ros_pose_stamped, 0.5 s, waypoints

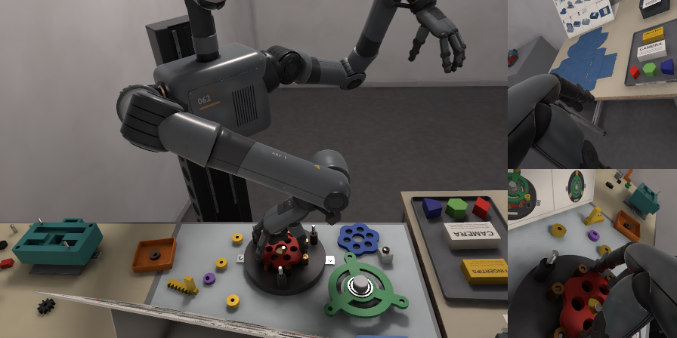R 482 -93 43, 5 -3 -100, -55 -83 0, 52, tips 10 3 124, 29 103 124, 6 40 64, -17 100 122. L 370 504 280, 0 0 -100, -100 0 0, 96, tips 17 13 122, 29 -106 123, 6 -107 125, -18 -107 121. Base. Camera 935 -371 663, -72 37 -58, 53 84 -12
right_pose: {position: {x: 0.4816, y: -0.0930, z: 0.0425}, orientation: {x: 0.957, y: -0.290, z: 0.027, w: 0.006}}
right_gripper: {position: 0.0520}
right_thumb: {thumb_x: 0.0104, thumb_y: 0.0032, thumb_z: 0.1244}
right_index: {index_x: 0.0287, index_y: 0.1028, index_z: 0.1244}
right_middle: {middle_x: 0.0056, middle_y: 0.0405, middle_z: 0.0644}
right_ring: {ring_x: -0.0173, ring_y: 0.1000, ring_z: 0.1221}
left_pose: {position: {x: 0.3701, y: 0.5041, z: 0.2803}, orientation: {x: 0.707, y: -0.707, z: 0.000, w: 0.000}}
left_gripper: {position: 0.0960}
left_thumb: {thumb_x: 0.0169, thumb_y: 0.0126, thumb_z: 0.1220}
left_index: {index_x: 0.0291, index_y: -0.1060, index_z: 0.1235}
left_middle: {middle_x: 0.0056, middle_y: -0.1069, middle_z: 0.1246}
left_ring: {ring_x: -0.0180, ring_y: -0.1070, ring_z: 0.1210}
base: {forward: 0.0000, left: 0.0000, turn_left: 0.000}

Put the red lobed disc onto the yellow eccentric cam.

right_pose: {position: {x: 0.4824, y: -0.0917, z: 0.0414}, orientation: {x: 0.959, y: -0.283, z: 0.027, w: 0.006}}
right_gripper: {position: 0.0374}
right_thumb: {thumb_x: 0.0105, thumb_y: 0.0214, thumb_z: 0.1247}
right_index: {index_x: 0.0277, index_y: 0.0949, index_z: 0.1265}
right_middle: {middle_x: 0.0056, middle_y: 0.0405, middle_z: 0.0645}
right_ring: {ring_x: -0.0161, ring_y: 0.0900, ring_z: 0.1235}
left_pose: {position: {x: 0.3704, y: 0.5041, z: 0.2805}, orientation: {x: 0.707, y: -0.707, z: 0.000, w: 0.000}}
